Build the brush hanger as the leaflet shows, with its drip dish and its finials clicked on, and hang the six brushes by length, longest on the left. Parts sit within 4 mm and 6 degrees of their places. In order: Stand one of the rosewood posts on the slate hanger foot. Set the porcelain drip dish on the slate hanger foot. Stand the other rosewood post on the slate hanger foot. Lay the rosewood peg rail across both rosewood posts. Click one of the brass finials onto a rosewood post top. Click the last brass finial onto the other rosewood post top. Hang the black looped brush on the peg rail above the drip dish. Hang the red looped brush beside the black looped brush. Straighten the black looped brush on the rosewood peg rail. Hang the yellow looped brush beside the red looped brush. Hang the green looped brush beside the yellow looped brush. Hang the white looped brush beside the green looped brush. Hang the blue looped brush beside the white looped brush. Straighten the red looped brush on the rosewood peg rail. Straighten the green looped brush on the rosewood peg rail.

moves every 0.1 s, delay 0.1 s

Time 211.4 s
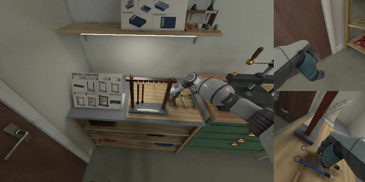C544 R574670403497600504400497509007t521544653i530571655m506572654e636594297 L419794269498597526598507480040t521473653i530412654m506412655e407653193

R512477479504524515500
R511478475505525516500
R509481473505525516500
R506483472505524515500e534484444
R503483472505523515500e530480448
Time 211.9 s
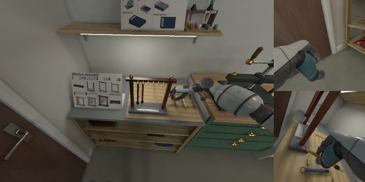C544 R577658393476596516417471547007t521544653i530571655m506572654e655590270 L419794269498597526598507480040t521473653i530412654m506412655e407653193

R500484471505523515500
R497487471505523516500
R494486473506522516500
R491488476506519515500
R490490479505517513500
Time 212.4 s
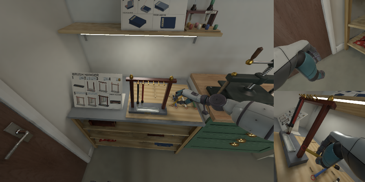C544 R576650380462585537452448571007t521544653i530571655m506572654e666581249 L419794270498597526598507480040t521473653i530412654m506412655e407654194

R488491480505516513500
R484488480505518515500
R480489477506519517500
R477486478507520518500
R473488478507520519500
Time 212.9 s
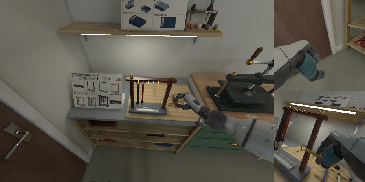C544 R568643370456570556491434575007t521544653i530571655m506572654e665588237 L419794269498597526598507480040t521473653i530412654m506412655e407654194

R470488480507521520500
R468488481507520521500
R466488483507520521500
R464488485507520521500
R463488488507519521500e444570491
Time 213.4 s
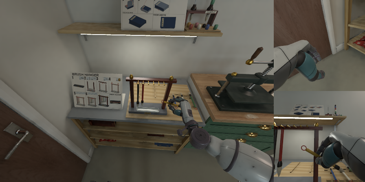C544 R553635361459547578541433562007t521544653i530571655m506572654e648619227 L419794269498597526598507480040t521473653i530412654m506412655e407654194

R463488490507518521500e445559505
R462488492507518521500e443552516
R460489494507518522500e439548524
R460489496507517522500e433546524
R461490499507517521500e423546516
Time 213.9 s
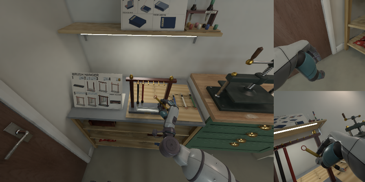C544 R536628356473523593580451535007t521544653i530571655m506572654e619645234 L419794270498597526598507480040t521473653i530412654m506412655e407654194

R463490501507517522500e413544510
R464490504507518522500e409536510
R468492508506518522500e415525520
R473492514506518521500e422516526
R483496520504514517500t502513496m500495497e437509525
